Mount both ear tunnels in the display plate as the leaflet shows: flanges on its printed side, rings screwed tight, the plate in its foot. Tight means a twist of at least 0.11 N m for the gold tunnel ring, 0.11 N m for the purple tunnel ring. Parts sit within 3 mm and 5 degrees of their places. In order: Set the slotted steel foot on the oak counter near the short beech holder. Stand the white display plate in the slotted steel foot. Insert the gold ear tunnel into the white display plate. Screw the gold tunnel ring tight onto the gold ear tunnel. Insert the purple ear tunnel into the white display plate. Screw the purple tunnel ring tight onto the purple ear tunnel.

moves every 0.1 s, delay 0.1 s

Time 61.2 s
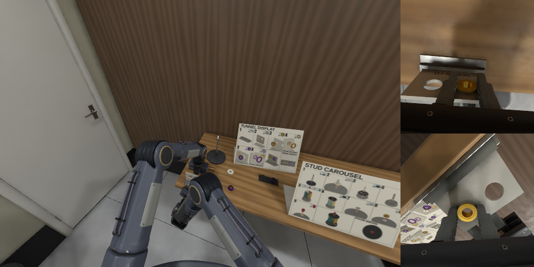C536 R497679377534501594429435526029e506606316 L498681381499600497594500466029e466577327

R501499499519500552500
R501499499519500552500
R501499499519500552500e509505506
R501500499519500552500e502500501
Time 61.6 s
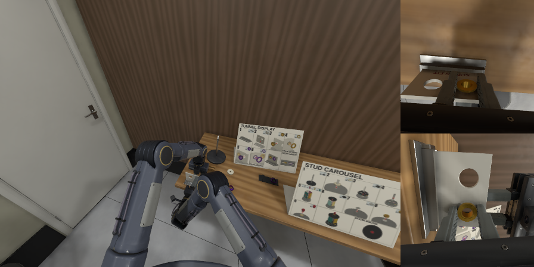C536 R497679377533500594496400502029e513609320 L499681381499600496594500466029e466577327

R501499499519500552500e498500499
R501500499519500552500e500500500
R501500499519500552500e500501500
R501500499518500551500e500500500
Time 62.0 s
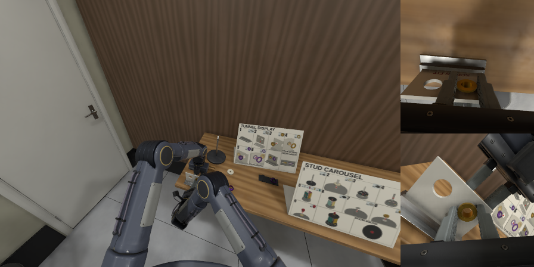C536 R497679377533500594566429476029e513609321 L499681381499600497594500466029e466578327

R501499499517500548500e502500501
R501499499514500539514
R501499499508500522507
R501499499503500508500
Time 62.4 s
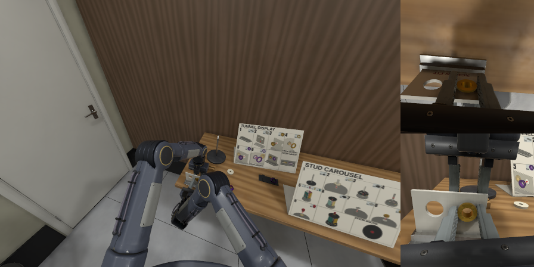C536 R497679377534500594594489467029e514609321 L499681381499600497594500466029e466577327

hold
hold
hold
R500499500499499497500
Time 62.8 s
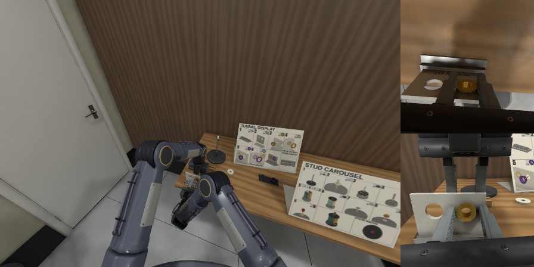C536 R497679377534500594594492466036e514610322 L498681381499600497594500466029e466577327

R500499500494499484500
R500499499489500469500
R500499499485500457500
R500500499482500451500
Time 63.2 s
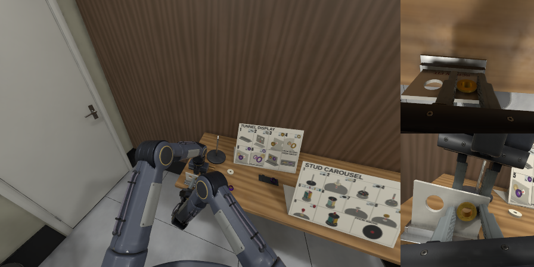C536 R497679377533500594586459470036e512608320 L498681381499600496594500466029e466577327

R501499499482500448500e485494489
R501499499481500448500
R501500499481501449500
R500499499481500448500
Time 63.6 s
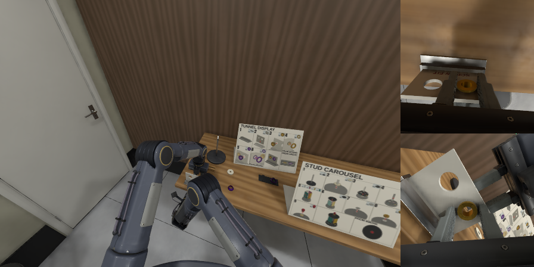C536 R497679377533500594532406489036e505606315 L498681381499600496594500466029e466578327

R500499499481500447500e487499489
R500499499482500449500
R501499499481500448500
R501499499481500448500
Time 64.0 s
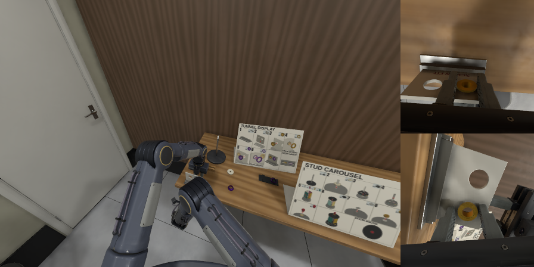C536 R497679377533500594455412516036e498604309 L498681381499600496594500466029e466578327

R501499499482500449500
R500499499482500448500e491501491
R500499499482500449500
R501499499481500449500
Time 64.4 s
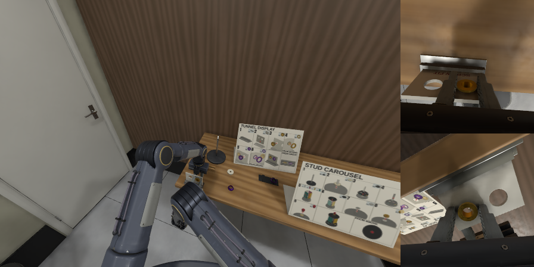C536 R497679377533500594409475532036e493604304 L498681381499600496594500466029e466578327

R501499499481500449500
R500499499482500448500e493502492
R500499499482500448500
R501499499481501449500e496501495
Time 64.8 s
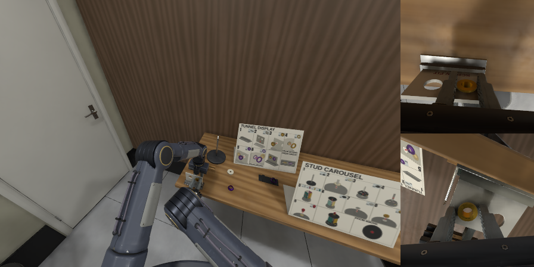C536 R497679377534500594421555528036e489605300 L498681381499600496594500466029e466578327

R501499499482500450500e499501499
R500499499482500449500e502501503
R501500499481500448500
R501500499481500449500e499501499
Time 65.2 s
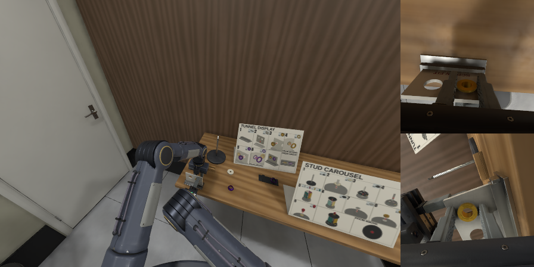C536 R497679377534499594483598507036e488605299 L498681381499600496594500466029e466578327

R500499499481500448500e502499502
R501499499482500450500e502501503
R501499499483500454500e501499501
R500499499486500461500
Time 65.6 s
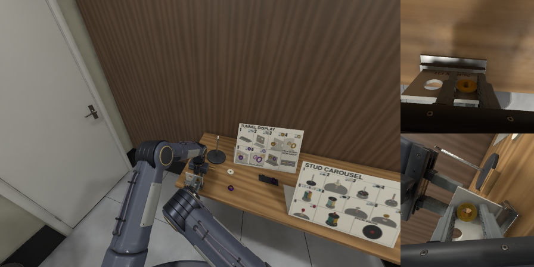C536 R497679377534500594556581480036e488605299 L498681381499600496594500466029e466578327

R500499499492500477500
hold
hold
R501499499500500500464
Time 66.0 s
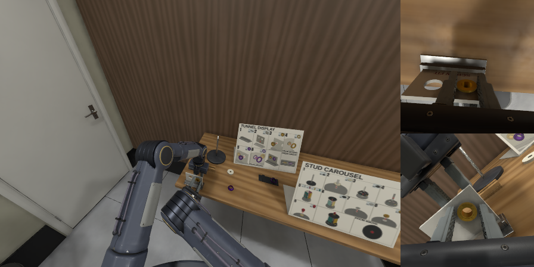C536 R497679377533500594576559473036e488605297 L498681381499600496594500466029e466578327

hold
hold
hold
hold
hold
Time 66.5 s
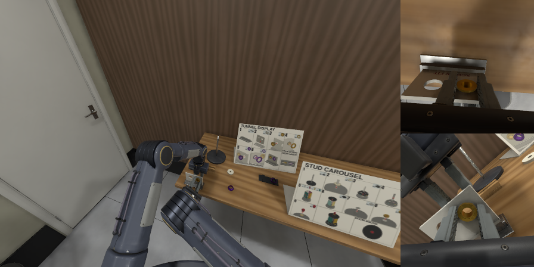C536 R497679377533500594576559473029e488605297 L498681381499600496594500466029e466578327

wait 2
R501499499506500516500
R501499499512500532500e507500509
R501499499515500542500
R501499499516500546500
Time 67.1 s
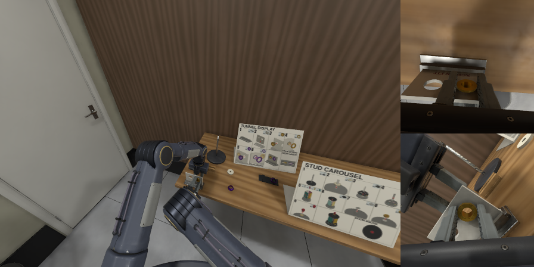C536 R497679377534499594554582481029e489605299 L499681381499600497594500466029e466578327

R501499499518500549500
R501499499518500548500e510499511
R500499499518500550500
R501499499518500549500
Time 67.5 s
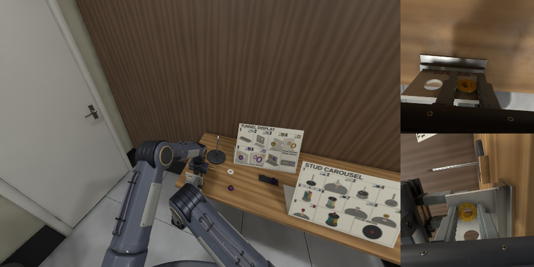C536 R497679377534500594485599505029e492604303 L499681381499600497594500466029e466578327

R501499499518500549500
R501499499518500549500e512501512
R501499499518500549500
R501499499518500548500
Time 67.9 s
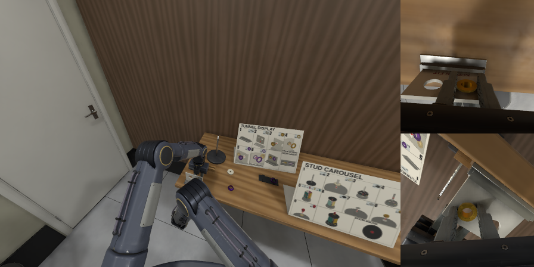C536 R497679377534500594423558527029e497604307 L499681381499600496594500466029e466577327

R501499499518500548500e514503513
R501499499518500550500
R501499499518500550500
R501499499518500549500
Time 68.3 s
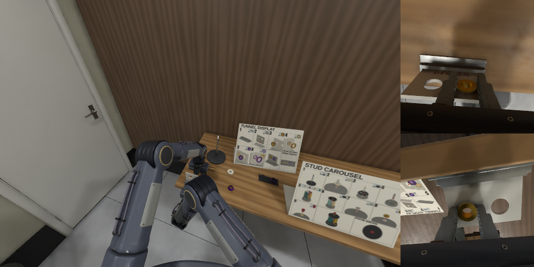C536 R497679377534500594407484533029e502605312 L499681381499600496594500466029e466577327

R501499499518500548500e516506513
R501499499518500550500
R501499499518500550500
R501500499518500549500e517509512
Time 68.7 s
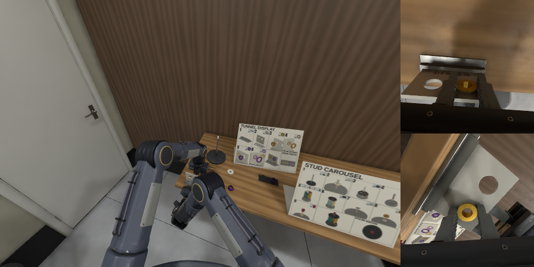C536 R497679377533500594445419520029e508607317 L499681381499600496594500466028e466577327

R501500499518500550500e513507509
R501500499518500549500e505502503
R501500499518500548500e500501500
R501499499518500549500e500500500
